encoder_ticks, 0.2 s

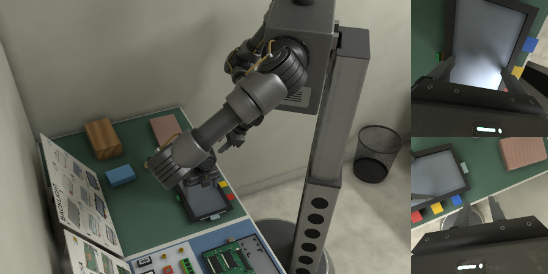R joints 33 7 -107 111 -1 -107 -103, 282 13 119, 53 -4 -84, 41 -86 30, 40. L joints 52 35 -112 110 -42 -45 -84, 316 182 40, 11 -14 -98, -79 -61 0, 104. Torso joints 940. Base. Camera 17 1248 1244, 19 -73 -65, -97 -25 -1
2425,2123,836,3310,2033,836,878,40,2644,2442,775,3298,1573,1538,1087,104,940,0,0,2048

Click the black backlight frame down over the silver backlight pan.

2426,2123,834,3309,2033,837,880,40,2646,2439,777,3300,1565,1538,1095,108,941,0,0,2048
